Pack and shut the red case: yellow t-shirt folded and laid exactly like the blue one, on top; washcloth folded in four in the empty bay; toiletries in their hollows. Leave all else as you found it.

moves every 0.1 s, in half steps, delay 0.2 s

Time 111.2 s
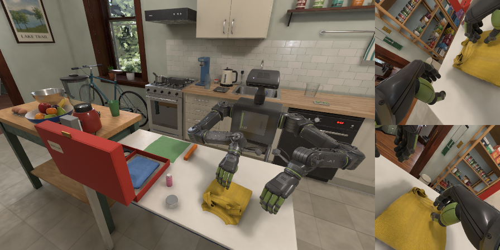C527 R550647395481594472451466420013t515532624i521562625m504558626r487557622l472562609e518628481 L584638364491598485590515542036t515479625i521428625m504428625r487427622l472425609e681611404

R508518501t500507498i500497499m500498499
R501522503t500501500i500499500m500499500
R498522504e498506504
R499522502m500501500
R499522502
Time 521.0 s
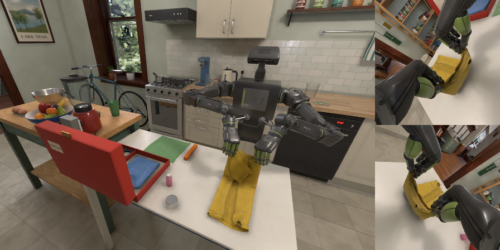C527 R560627428495599490507490401000t516541624i525552626m502549627r487547622l472549609e509580514 L590625413495599490585510552000t515463625i525450626m502452626r488453622l472451609e684605438

B548499500
B547500500
B542500500
B534499500
B523499500
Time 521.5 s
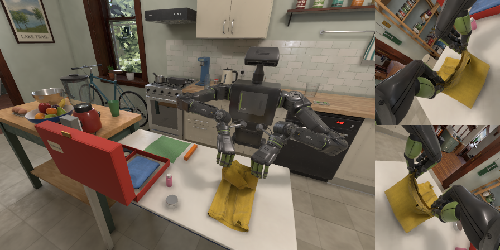C527 R548628406495599491507491401000t516541624i525552626m502549627r487547622l472549609e499580494 L578626392495599491585509552000t515463625i525450626m502452626r488453622l472451609e673605418

B510500500
hold
hold
hold
hold
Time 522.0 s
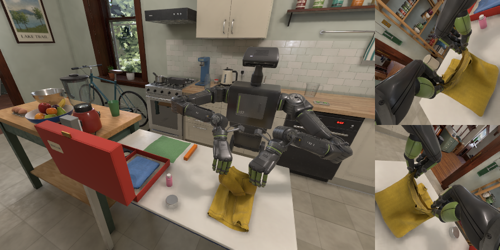C527 R544627397495599490507491401000t516541624i525552626m502549627r487547622l472549609e493580485 L573626383495599490585509552000t515463625i525450626m502452626r488453622l472451609e669605409

hold
hold
hold
hold
hold
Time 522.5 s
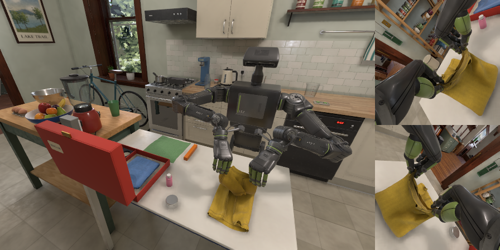C527 R544627397495599490507491401000t516541624i525552626m502549627r487547622l472549609e494580485 L574626383495599491585509552000t515463625i525450626m502452626r488453622l472451609e668605409

hold
hold
hold
hold
R496502498508500497500 L496502498508500497500
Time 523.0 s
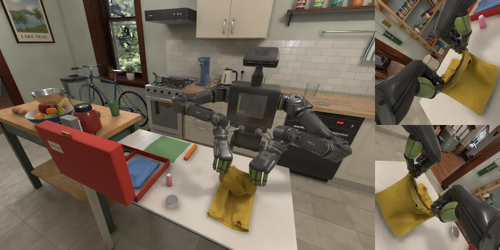C527 R544627398495599490507491401000t516541624i525552626m502549627r487547622l472549609e494580485 L574626383495599490585509552000t515463625i525450626m502452626r488453622l472451609e669605409

R492506492515500491500 L494508493515500491500
R491508490517500490500 L492510488517500490500
R491510490517500490500 L492512488519500491500
R491510490517500490500 L494510489519500491500
R490510489517500490500 L494510489517500490500
